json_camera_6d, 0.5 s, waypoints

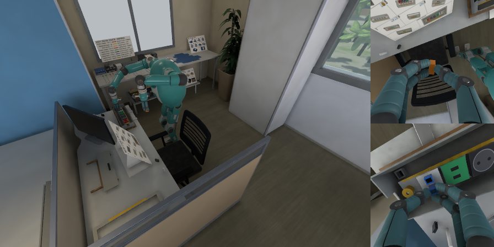R -746 -162 1724, 2 76 65, 19 63 -75, 4, tips 0 -12 145, 12 14 146, -12 5 146. L -302 -117 1204, 2 76 65, -16 -64 75, 7, tips 0 11 145, 12 -12 146, -12 -13 146. Base. Camera 1815, -3 -75 -66
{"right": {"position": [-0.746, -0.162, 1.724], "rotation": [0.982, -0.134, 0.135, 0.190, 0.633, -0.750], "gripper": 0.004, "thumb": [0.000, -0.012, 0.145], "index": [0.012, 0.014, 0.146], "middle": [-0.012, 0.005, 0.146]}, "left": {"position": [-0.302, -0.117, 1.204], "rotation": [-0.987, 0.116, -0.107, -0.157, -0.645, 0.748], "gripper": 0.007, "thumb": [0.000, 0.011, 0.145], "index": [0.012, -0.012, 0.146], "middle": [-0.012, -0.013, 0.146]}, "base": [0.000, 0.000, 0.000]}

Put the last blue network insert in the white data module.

{"right": {"position": [-0.745, -0.159, 1.727], "rotation": [0.982, -0.134, 0.136, 0.190, 0.633, -0.750], "gripper": 0.000, "thumb": [0.000, -0.007, 0.143], "index": [0.012, 0.007, 0.144], "middle": [-0.012, 0.003, 0.146]}, "left": {"position": [-0.302, -0.118, 1.204], "rotation": [-0.987, 0.116, -0.107, -0.157, -0.645, 0.748], "gripper": 0.000, "thumb": [0.000, -0.003, 0.139], "index": [0.012, 0.001, 0.141], "middle": [-0.012, -0.001, 0.141]}, "base": [0.000, 0.000, 0.000]}
